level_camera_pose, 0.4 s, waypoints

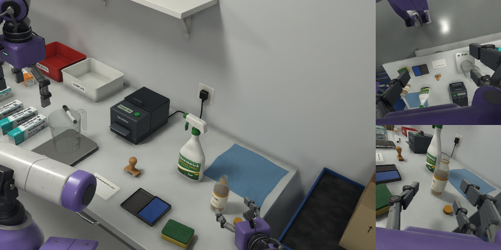R 247 957 836, -28 31 91, 96 0 30, 88. L -357 596 866, 0 100 0, -82 0 57, 128. Camera 1071, 6 60 80, 99 -11 0
R562739459472531591596500530088 L411649467500600500418500557128

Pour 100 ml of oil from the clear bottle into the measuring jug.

R562743462472531591596500529088 L411649466
